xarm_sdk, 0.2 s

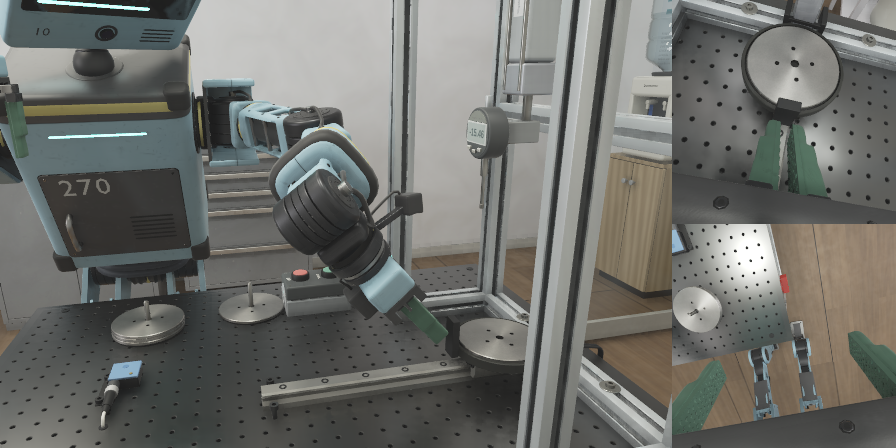R 431 -100 1131, 0 0 -100, 0 -100 0, 110. L 678 459 925, 0 66 -75, 100 1 0, 9. Camera 1193 234 1225, -94 20 -29, 21 98 -2
right.set_servo_cartesian([430.9, -100.3, 1130.6, 180.0, 0.0, -0.1])
right.set_gripper_position(850)
left.set_servo_cartesian([678.5, 458.7, 924.6, -179.9, -41.5, 90.3])
left.set_gripper_position(67)

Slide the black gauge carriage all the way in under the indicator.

right.set_servo_cartesian([430.7, -100.9, 1130.7, 180.0, 0.0, -0.1])
left.set_servo_cartesian([675.0, 427.0, 946.3, -179.9, -41.5, 90.3])
left.set_gripper_position(319)
